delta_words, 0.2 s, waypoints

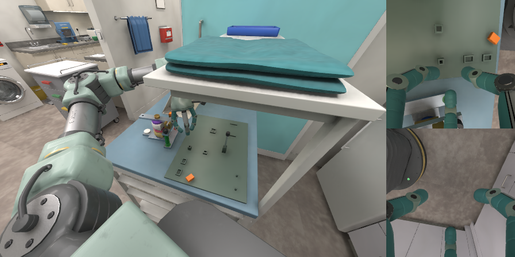R 482 426 -160, 0 100 0, 81 0 -59, 70, tips 0 -43 147, 38 22 147, -37 21 147. L -28 356 414, 15 95 -29, 18 -31 -93, 35, tips 0 25 147, 22 -13 146, -22 -13 146. Base. Head 34 40. Camera 482, 0 65 76, 100 0 0

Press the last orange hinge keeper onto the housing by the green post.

R left 1 close 1t500500500i499500499m500500500 L right 15 down 35 near 74 cw 2 open 1t500499500i500500500m500500500 B500500500
